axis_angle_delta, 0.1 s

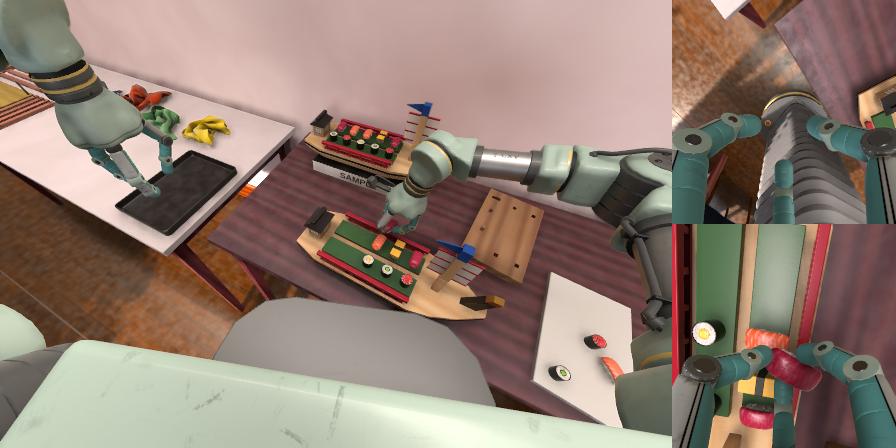R 491 -76 134, -1 21 -98, 71 -69 -15, 25, tips 0 -20 146, 19 10 147, -18 10 147. L 372 385 358, 0 0 -100, 92 -40 0, 46, tips 0 31 146, 27 -16 147, -27 -16 147. Base. Camera 99 12 663, 58 8 -81, 14 -99 0

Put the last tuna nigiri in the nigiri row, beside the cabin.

right position: 0.6 8.0 -0.2; rotation: 0.03 -0.02 1.00 14.5; gripper: 1.0; thumb: 0.0 0.3 -0.1; index: -0.5 -0.2 -0.2; middle: 0.6 -0.2 -0.2
left position: 0.0 0.0 0.0; gripper: 4.6; thumb: 0.0 0.0 0.0; index: 0.0 0.0 0.0; middle: 0.0 0.0 0.0
base: 0.0 0.0 0.0
